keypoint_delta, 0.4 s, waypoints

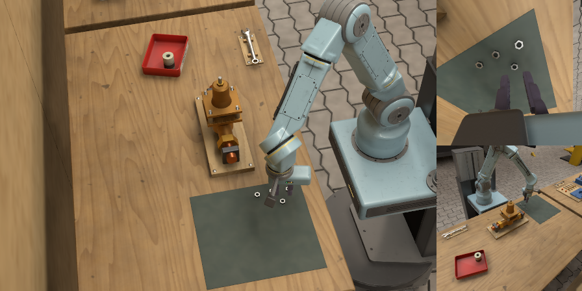R 89 1427 1032, 1 100 3, 100 -1 -7, 22. Base. Camera 1480, -4 77 64, 100 5 0

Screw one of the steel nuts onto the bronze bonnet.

R504538499500501498500501498 B500500500
